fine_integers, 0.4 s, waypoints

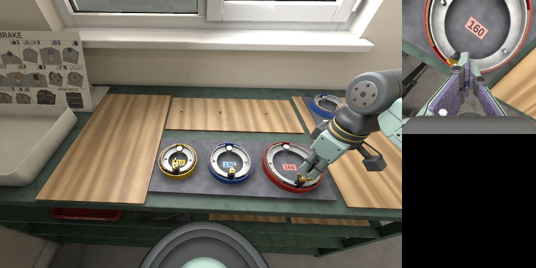R 486 -281 82, 0 0 -100, 57 -82 0, 0. Base. Camera 235 3 493, 67 3 -74, 4 -100 0
48634,-28065,8226,-29982,-9359,17,0,0,0,0

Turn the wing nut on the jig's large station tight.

44486,-28041,8141,-29996,-9387,39,0,-18,-11,-1
